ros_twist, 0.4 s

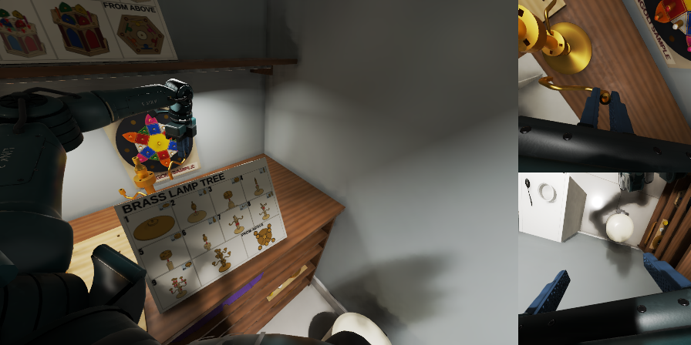R 350 -401 416, -1 0 -100, 0 100 0, 110. L 500 525 253, -5 20 -98, 97 24 0, 15. Base. Head 25 35. Camera 110 37 556, 74 35 -57, 42 -91 0

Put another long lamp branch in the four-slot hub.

right_twist: {linear: {x: 0.000, y: 0.000, z: 0.000}, angular: {x: 0.00, y: 0.00, z: 0.00}}
right_gripper: {position: 0.110}
left_twist: {linear: {x: -0.084, y: 0.125, z: -0.104}, angular: {x: 0.01, y: -0.01, z: 0.07}}
left_gripper: {position: 0.000}
cmd_vel: {linear: {x: 0.000, y: 0.000}, angular: {z: 0.000}}
head: {pan: 0.00, tilt: 0.00}
